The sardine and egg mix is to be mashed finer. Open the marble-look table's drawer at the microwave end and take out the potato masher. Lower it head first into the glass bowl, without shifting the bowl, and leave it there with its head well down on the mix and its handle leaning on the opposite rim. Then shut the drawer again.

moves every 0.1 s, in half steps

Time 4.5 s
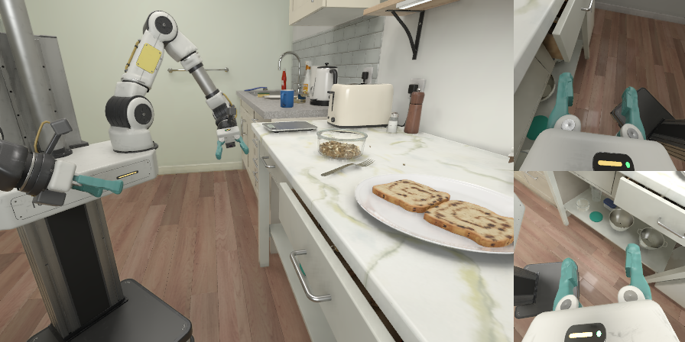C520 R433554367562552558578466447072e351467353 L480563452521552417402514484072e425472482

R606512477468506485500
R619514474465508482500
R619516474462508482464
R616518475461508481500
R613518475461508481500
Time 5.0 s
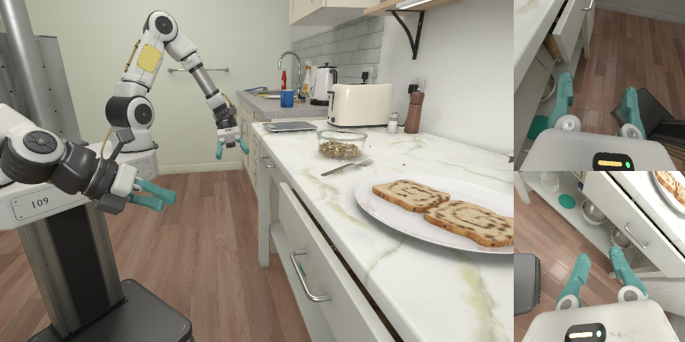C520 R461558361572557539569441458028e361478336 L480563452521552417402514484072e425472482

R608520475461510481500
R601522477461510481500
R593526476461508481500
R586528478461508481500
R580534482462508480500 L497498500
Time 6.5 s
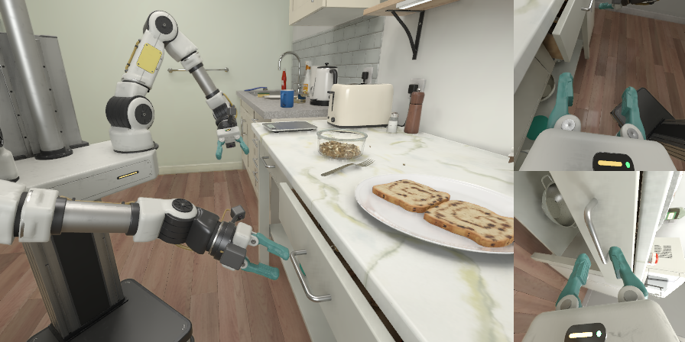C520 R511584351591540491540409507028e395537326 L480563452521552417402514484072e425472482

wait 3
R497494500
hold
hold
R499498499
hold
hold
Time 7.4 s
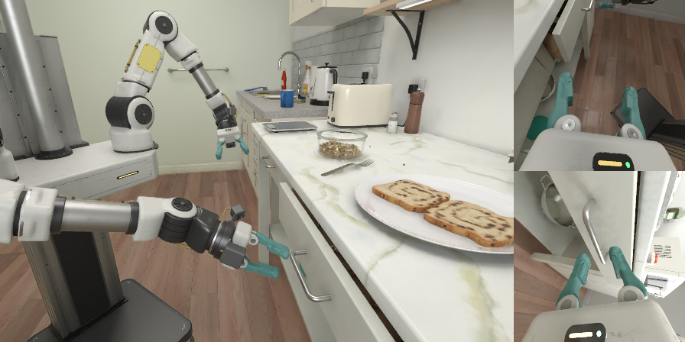C520 R511583351591540491540409507028e395537326 L480563452521552417402514484072e425472482

R511506499
R527512497
R537518498
R538520496
R535520496
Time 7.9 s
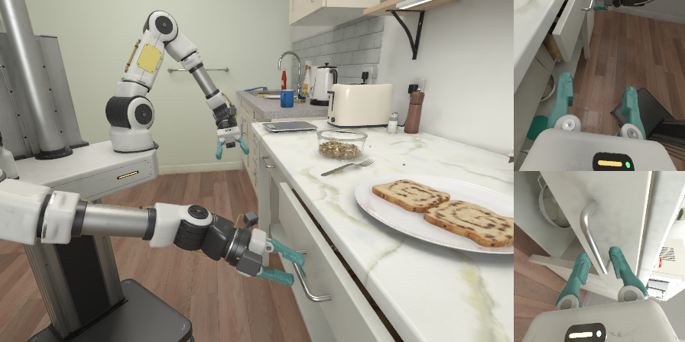C520 R518587350591540491540409507028e400539331 L480563452521552417402514484072e425472482

R530514497
R517508499
hold
hold
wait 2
R497498500499500499472
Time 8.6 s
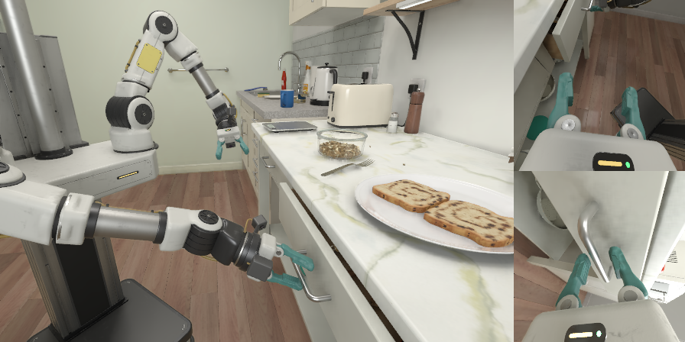C520 R522589350591540491540409507028e404541335 L480563452521552417402514484072e425472482

hold
R499498499500500500500
hold
hold
R496492499
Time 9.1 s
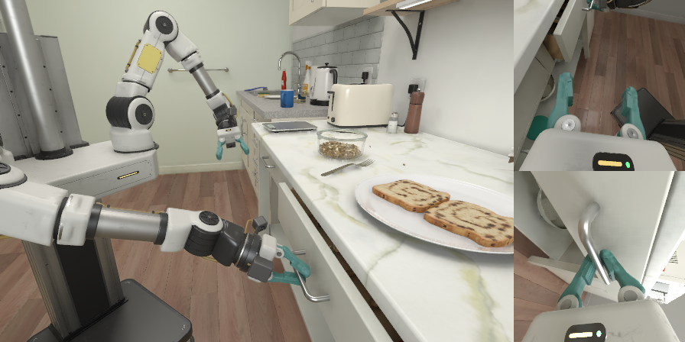C520 R522590350591540491540409507002e404541335 L480563452521552417402514484072e425472482

R493492499
R477492496
R458492493
R436492488
R420492485
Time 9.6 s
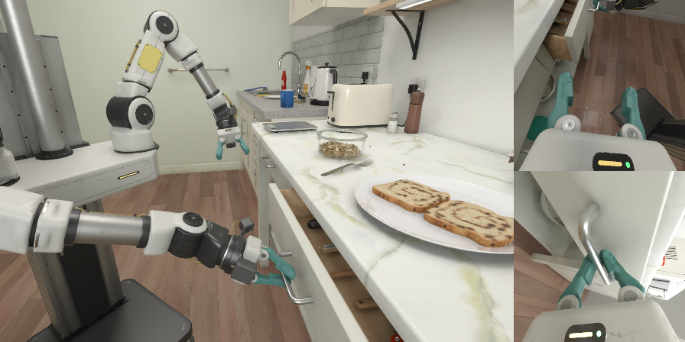C520 R513590348591540491540409507002e398541329 L480563452521552417402514484072e424472482

R407492484e427504446
R403492483
R398492482
R400492483
R400492483
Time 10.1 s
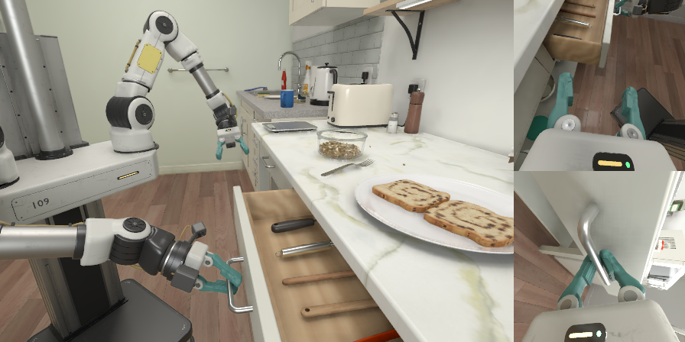C520 R489590344591540491540409506001e378541317 L480563452521552417402514484072e424472482

R400492483
R398492485
R398492485
R400492483
R401492485
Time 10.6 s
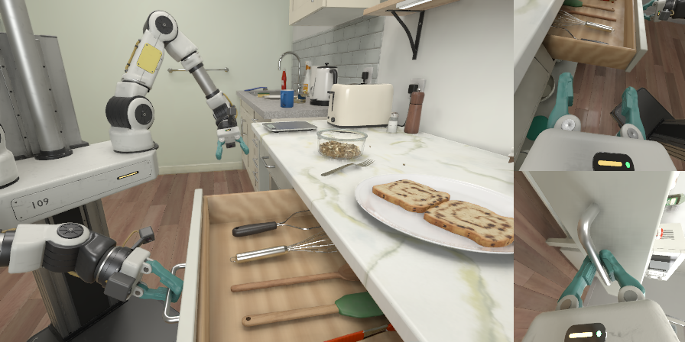C520 R464590340591540491540409506001e354540312 L480563452521552417402514484072e425472482

R408492486
R421492489
R440492492
R459492495
R477492499
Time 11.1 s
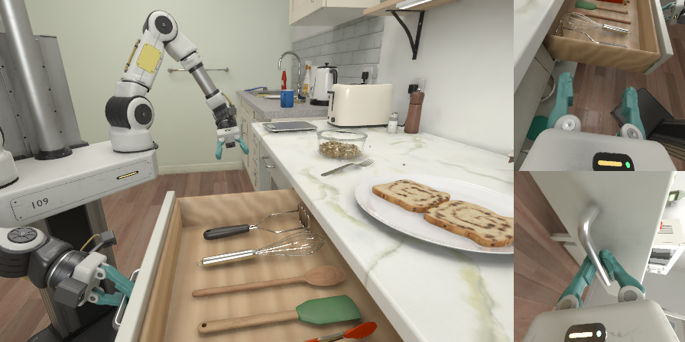C520 R449590337591540491540409506001e336538314 L480563452521552417402514484072e425472482

hold
hold
hold
L506498490503494505476
L516498479508486512500
L525496466514480518500
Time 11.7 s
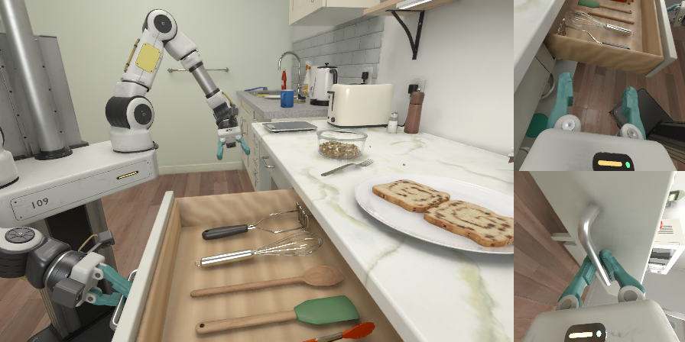C520 R449590337591540491540409507001e335538315 L481563450522555419403510480072e425471480

L529496459518474522500
L531494453518470524500
L530496454517468523500
L528496456517468520500
L524496455515466519500
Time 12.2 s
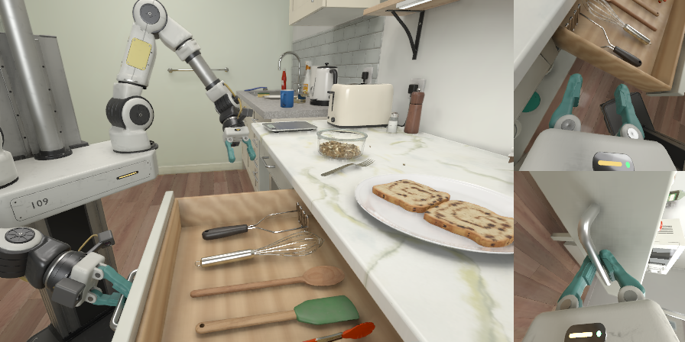C520 R449590337591540491540409506001e335538315 L489563438528571435410496458048e424466467

L520494453517464517500
L518496452515464516500
L514498454513462512500
L511498454512462511500
L507500456512460508500
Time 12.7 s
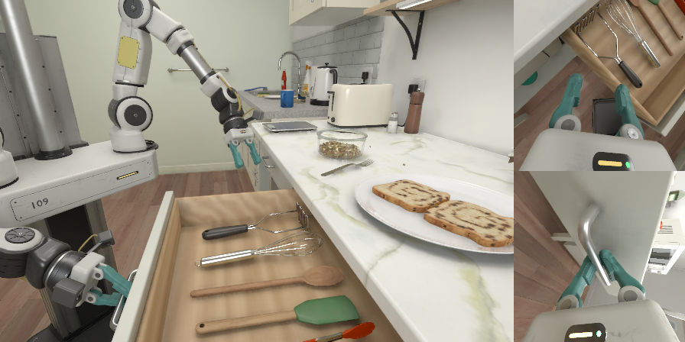C520 R449590337591540491540409506001e335538315 L494562426535582455428493431048e421464458

L504502456512460505500
L500504457510462504500
L498502460507464501500
L497502470506470500500
L496502480503478500500
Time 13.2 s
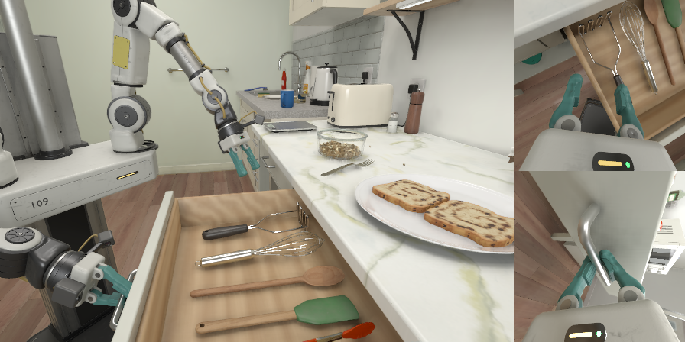C520 R449590337591540491540409506001e335538315 L494564416544586474452497412048e420464451

L495502488501484499500
L494502492501488499500
L494500492501488499500
L495502490501488499500
L495502490501488499500
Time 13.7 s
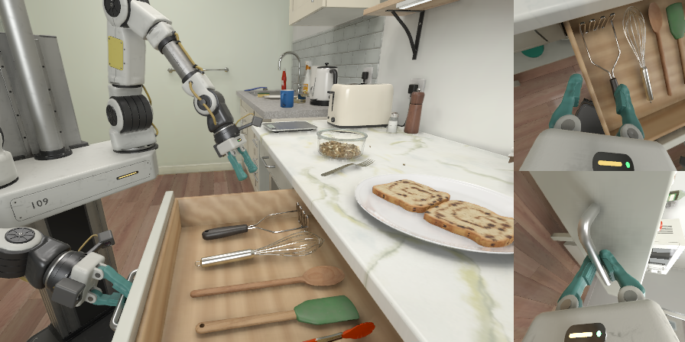C520 R449590337591540491540409506001e335538315 L493564413547586479463498407048e418464444

L495502488504488498500
L492504482504480496500
L490506475504474493500
L486508471502468491500e444530397
L480508469502464489500e424546384
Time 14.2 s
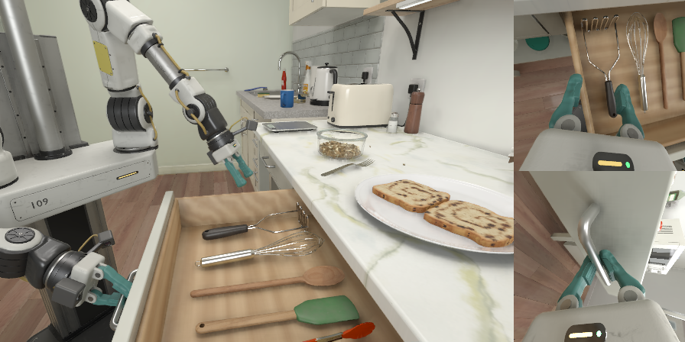C520 R449590337591540491540409506001e335538315 L492566408552585491481501402048e411467428

L474508466500462484500e405566381
L470508465499462483500
L470518468497464482500
L474534472497466482500
L483550483499472486500
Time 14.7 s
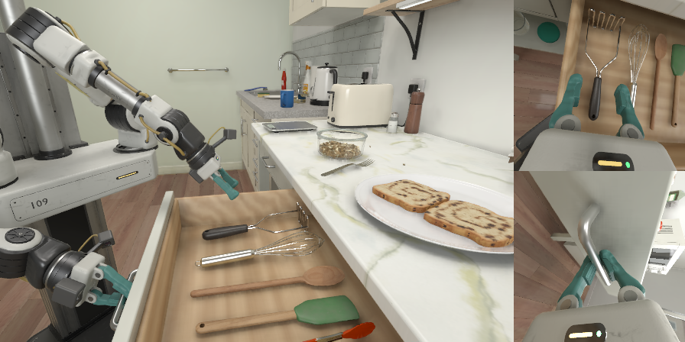C520 R449590337591540491540409506001e335538315 L486569400563577507510501400048e387487403

L497558495
L503546503
L502522504
L499504504
hold
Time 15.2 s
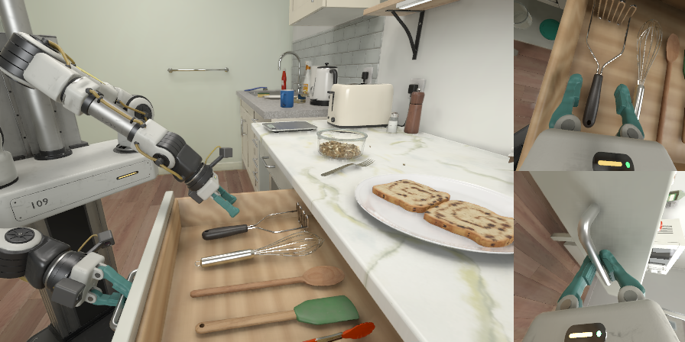C520 R449590337591540491540409506001e335538315 L485580398566574513519500402048e387496397

hold
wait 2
L499496504
hold
L499496504
hold
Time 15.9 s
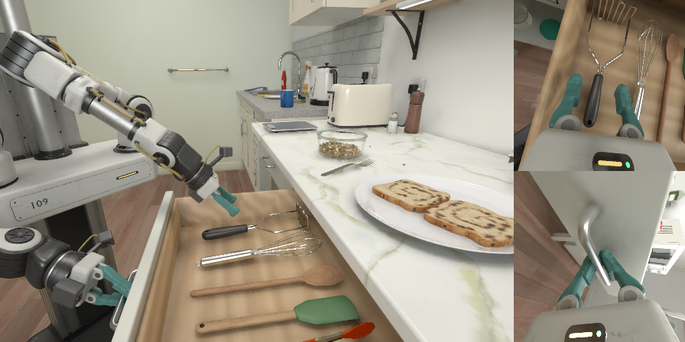C520 R449590337591540491540409506001e335538315 L485579398565574513519500402048e387496397

hold
hold
L501524501499500499500
L504550501
L509564502
L509560502
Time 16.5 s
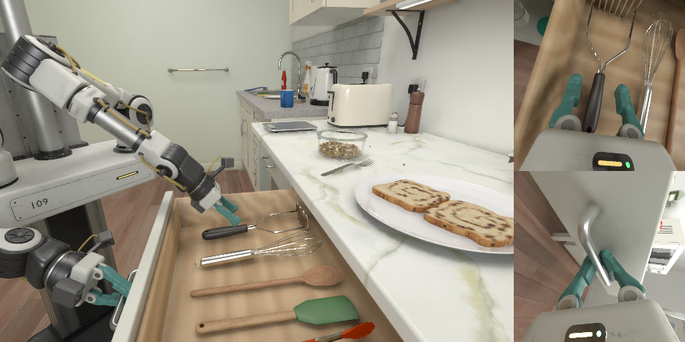C520 R449590337591540491540409506001e335538315 L486587398566574513519500402048e392498394

L507550504
L504540504
L503524503
hold
hold
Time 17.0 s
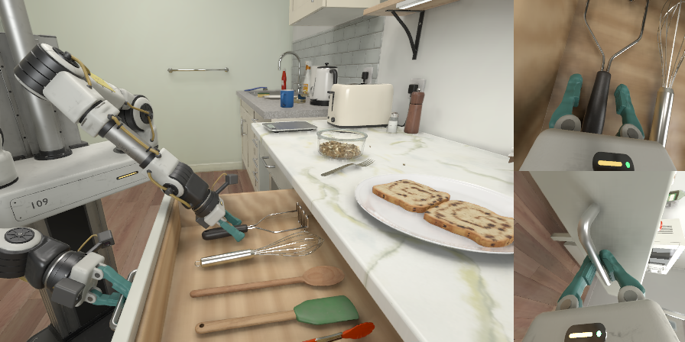C520 R448590337591540491540409506001e335538315 L488597398566574513519500402048e399502391

hold
L499498504500500500460
L499498504500500500460
L500498503500500500460
L499498501499500499460
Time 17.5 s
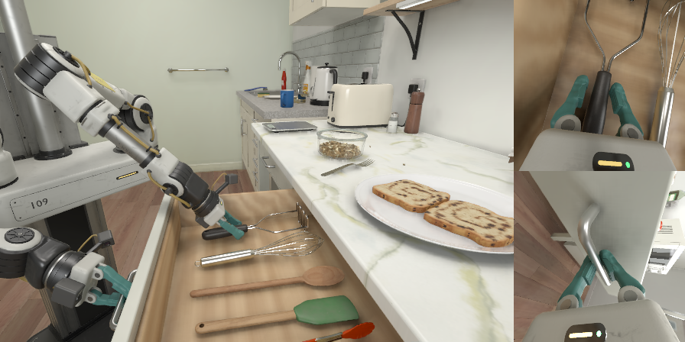C520 R448590337591540491540409506001e335538315 L488596398566574513519500402022e399502391

L500498503499500499478
hold
L493486502500500503500
L480464498498500509500
L463444497497500513500
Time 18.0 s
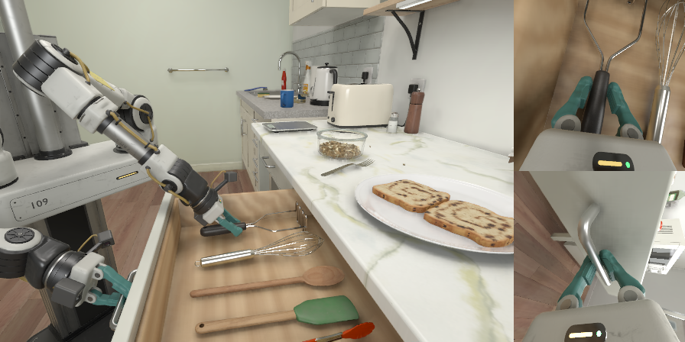C520 R448590337591540491540409506001e335538315 L487595398565575512519500402021e397499393

L449436495495500517500e447452539
L449422495498498517500e436458542
Re492500501 L463404497498496511500
L480390498500492506500
L491384498500492500500
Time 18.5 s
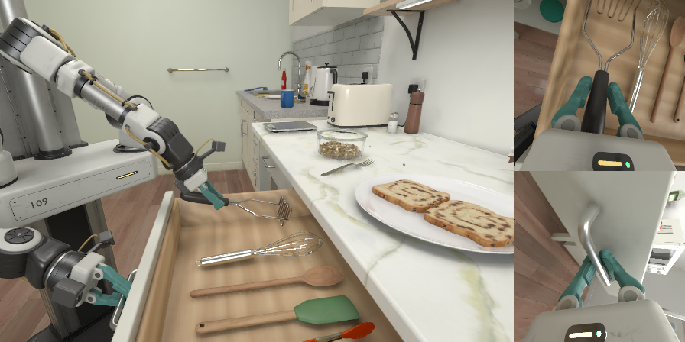C520 R449590337591540491540409507001e335538315 L477576396555583511520499402021e382489403

L497380497501490499500
L500380500503490497500
L510382506503488497500e476514503
L525384517500486497500e498518487
L549402532499482499500e529514470
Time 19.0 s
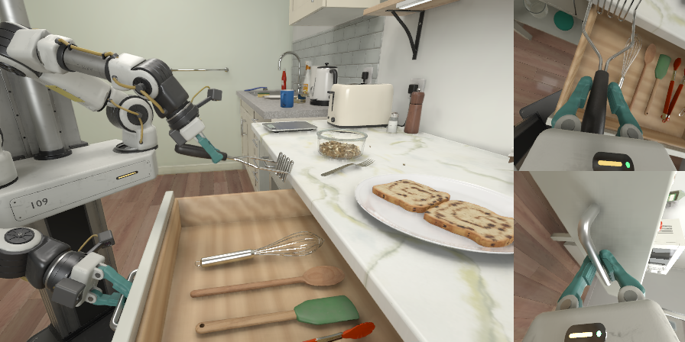C520 R449590337591540491540409507001e335538315 L478545397554582517530500405021e374491406

L571424547500480500500e563502465
L587450558500478500500e587490468
L597470565499478499500e600486474
L599484566499478499500e605488481
L599488566499480499500
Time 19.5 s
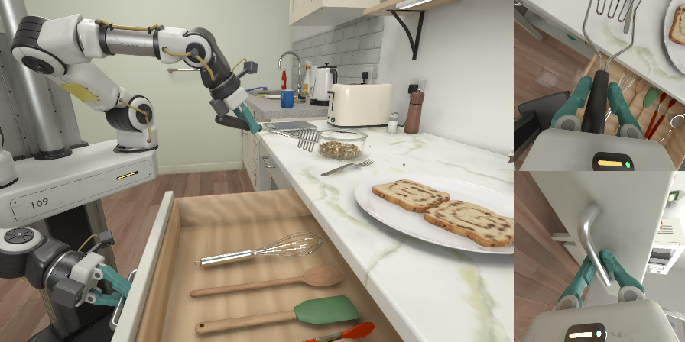C520 R448590337591540491540409506001e334538315 L499533409549583526547500412021e395489399

L598488568500480500500
L598488568499478499500
L599488566499478499500
L599488566499480499500
L599488566497480500500
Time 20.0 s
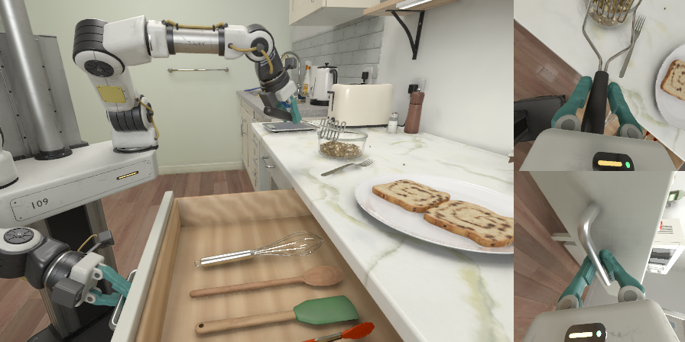C520 R448590337591540491540409506001e334538315 L524531425542584534563500422021e424491400

L599490566499480499500
L587490558500482500500
L568492547499486499500
L542494531499490499500
L518496516
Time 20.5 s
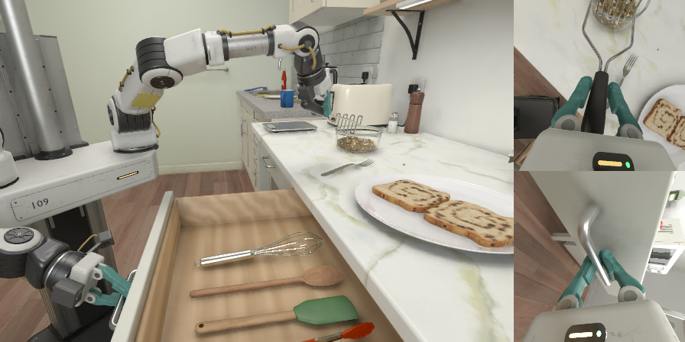C520 R448590337591540491540409506001e334538315 L543529437536585538573500432021e447497410

hold
hold
hold
hold
hold
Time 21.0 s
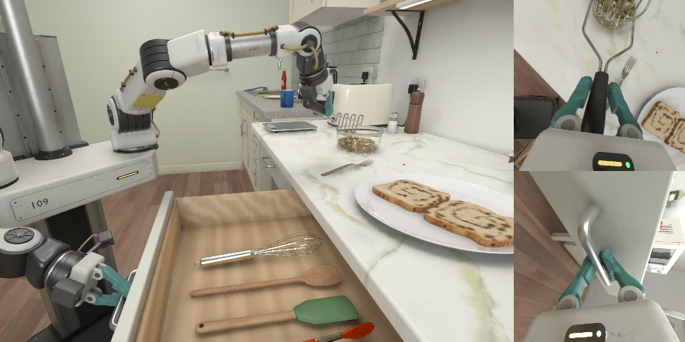C520 R448590337591540491540409506001e334538315 L544529438536585539573500432021e448498410

hold
L496498502
hold
hold
hold
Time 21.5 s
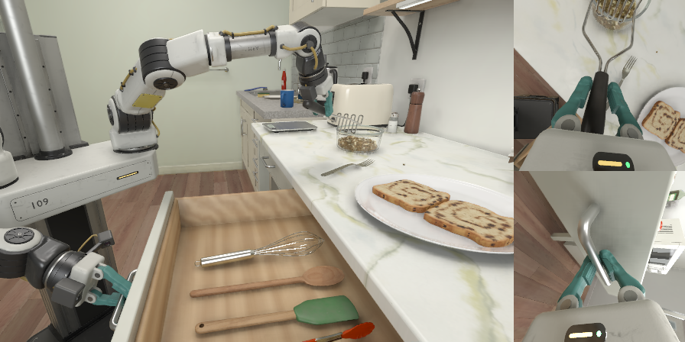C520 R448590337591540491540409506001e334538315 L544529437536585539573500432021e447498410

hold
hold
hold
L499498501
hold
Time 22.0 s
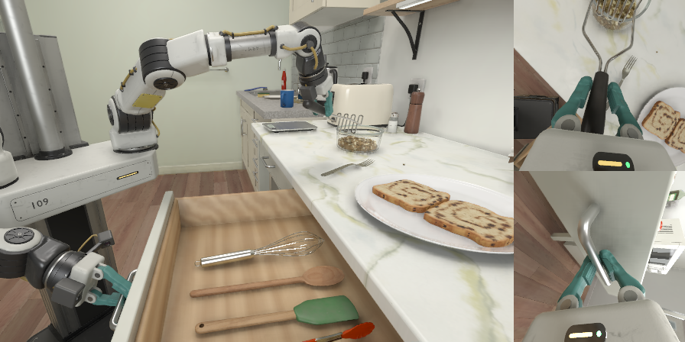C520 R448590337591540491540409506001e334538315 L544529437536585539573500432021e447498410

hold
hold
hold
hold
hold
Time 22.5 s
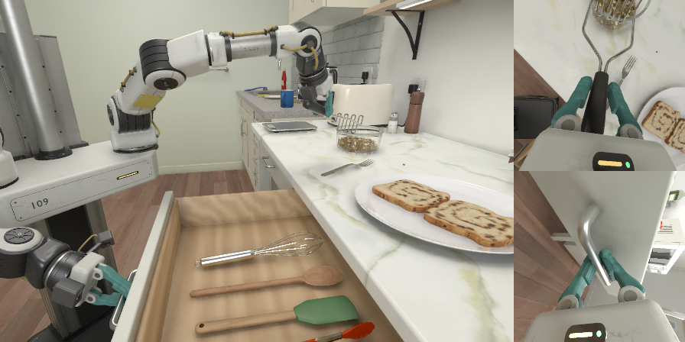C520 R448590337591540491540409506001e334538315 L544529437536585539573500432021e447498410

hold
hold
hold
hold
hold
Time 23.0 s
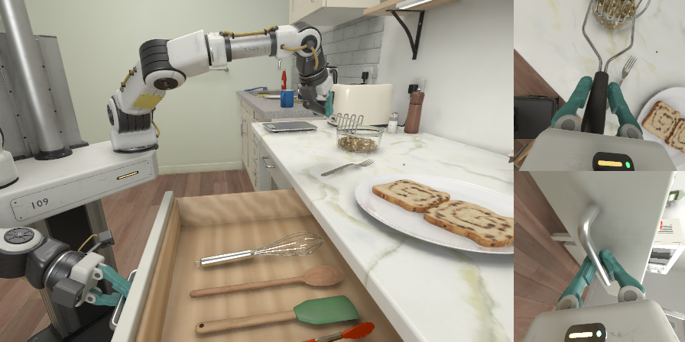C520 R448590337591540491540409506001e334538315 L544529437536585539573500432021e447498410

hold
hold
hold
hold
hold
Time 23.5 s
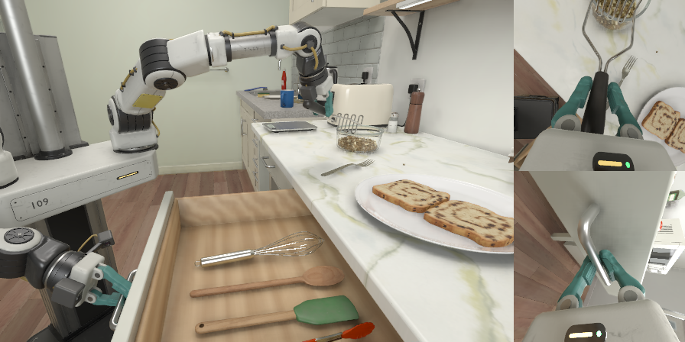C520 R448590337591540491540409506001e334538315 L544529437536585539573500432021e447498410

hold
hold
hold
hold
hold
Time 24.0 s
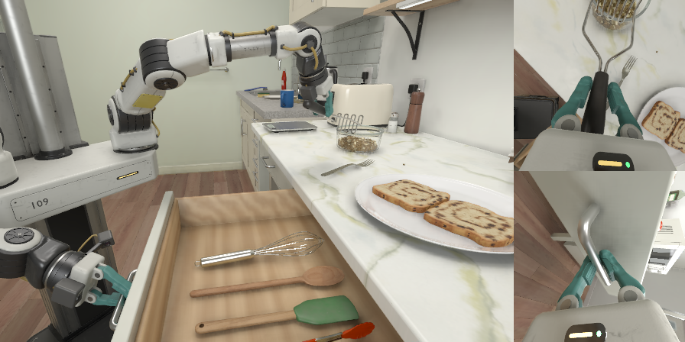C520 R448590337591540491540409506001e334538315 L544529437536585539573500432021e447498410

hold
hold
hold
hold
hold
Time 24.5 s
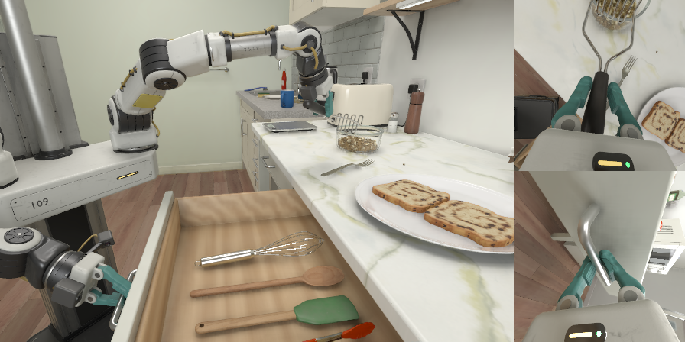C520 R448590337591540491540409506001e334538315 L544529437536585539573500432021e447498410

hold
hold
hold
hold
hold
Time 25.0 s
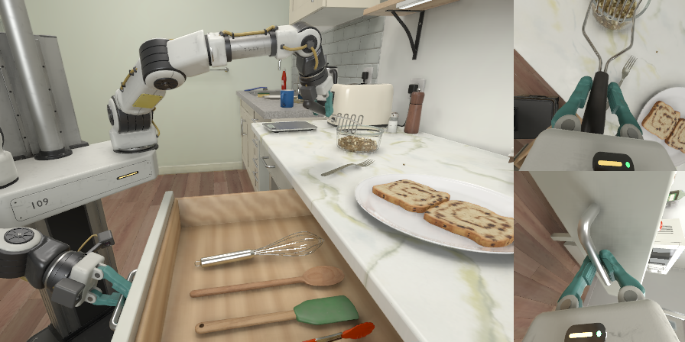C520 R448590337591540491540409506001e334538315 L544529437536585539573500432021e447498410

hold
hold
hold
hold
hold
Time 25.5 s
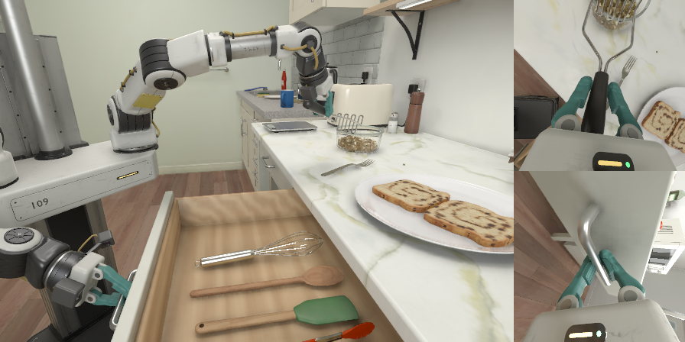C520 R448590337591540491540409506001e334538315 L544529437536585539573500432021e447498410

hold
hold
hold
hold
hold
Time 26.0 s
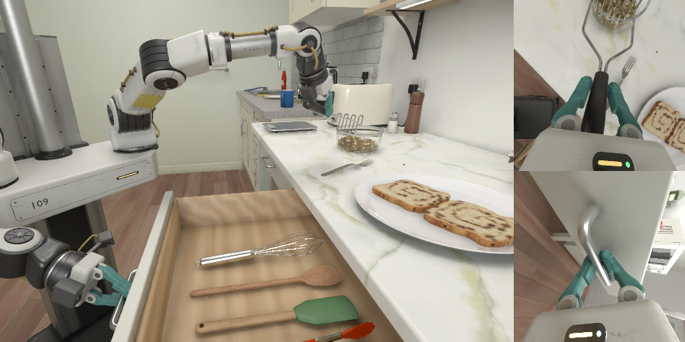C520 R448590337591540491540409506001e334538315 L544529437536585539573500432021e447498410

hold
hold
hold
hold
hold
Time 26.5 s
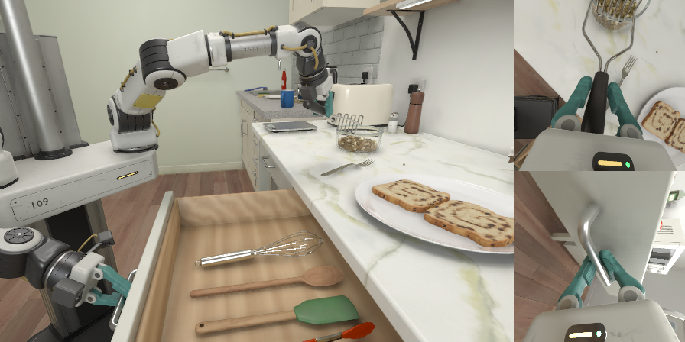C520 R448590337591540491540409506001e334538315 L544529437536585539573500432021e447498410

hold
hold
hold
hold
hold
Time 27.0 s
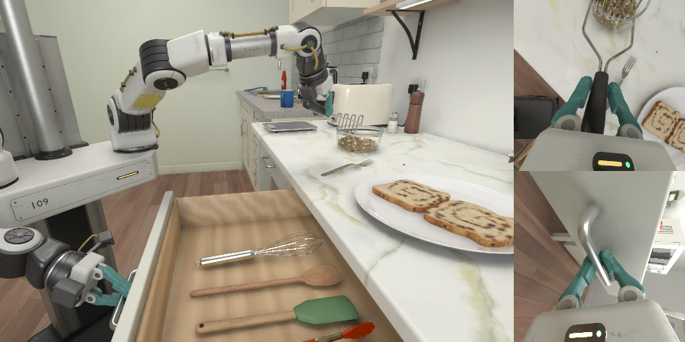C520 R448590337591540491540409506001e334538315 L544529437536585539573500432021e447498410

hold
hold
hold
hold
hold
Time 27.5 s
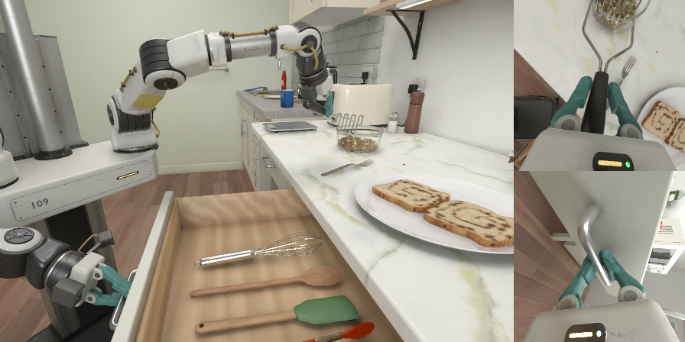C520 R448590337591540491540409506001e334538315 L544529437536585539573500432021e447498410

hold
hold
hold
hold
hold
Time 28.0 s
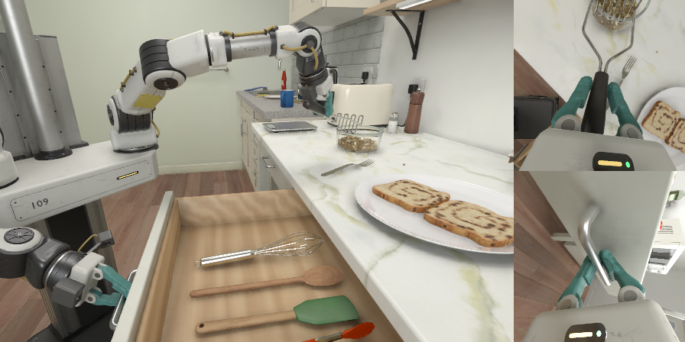C520 R448590337591540491540409506001e334538315 L544529437536585539573500432021e447498410

hold
hold
hold
hold
hold
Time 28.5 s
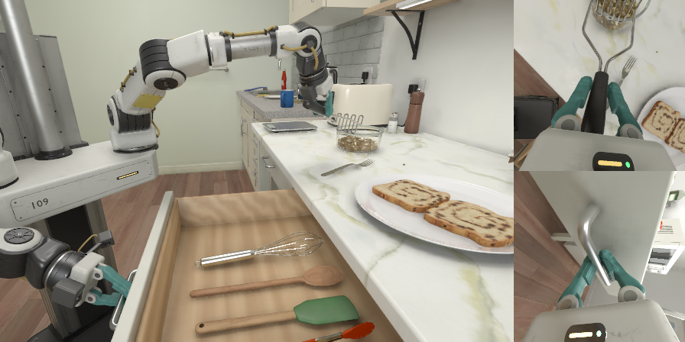C520 R448590337591540491540409506001e334538315 L544529437536585539573500432021e447498410

hold
hold
hold
hold
hold
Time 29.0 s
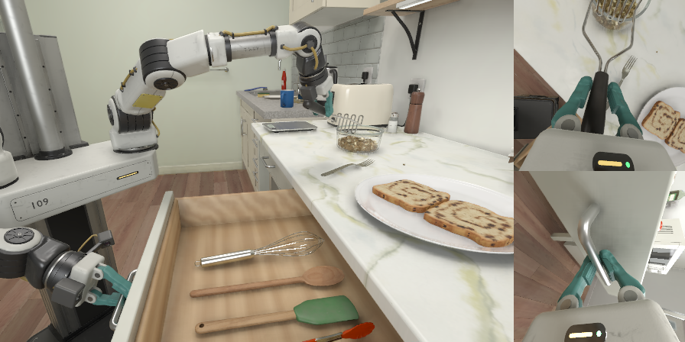C520 R448590337591540491540409506001e334538315 L544529437536585539573500432021e447498410

hold
hold
hold
hold
hold
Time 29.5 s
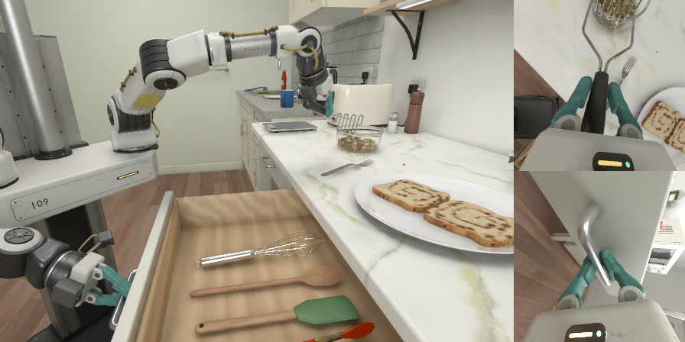C520 R448590337591540491540409506001e334538315 L544529437536585539573500432021e447498410

hold
hold
hold
hold
hold
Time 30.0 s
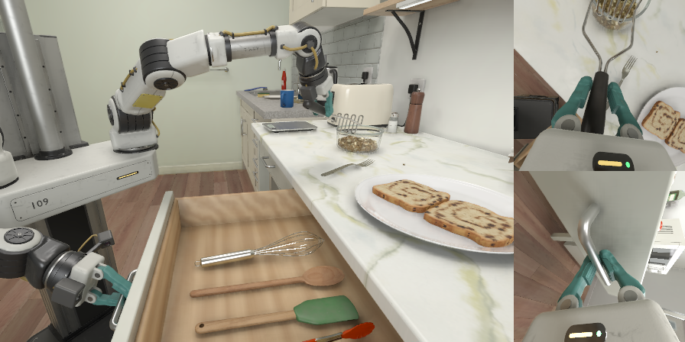C520 R448590337591540491540409506001e334538315 L544529437536585539573500432021e447498410

hold
hold
hold
hold
hold
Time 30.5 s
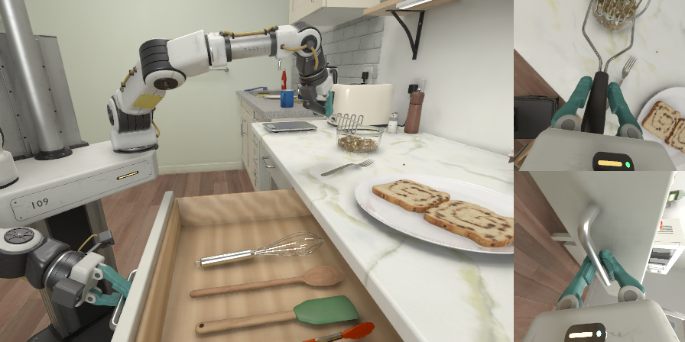C520 R448590337591540491540409506001e334538315 L544529437536585539573500432021e447498410

hold
hold
hold
hold
hold
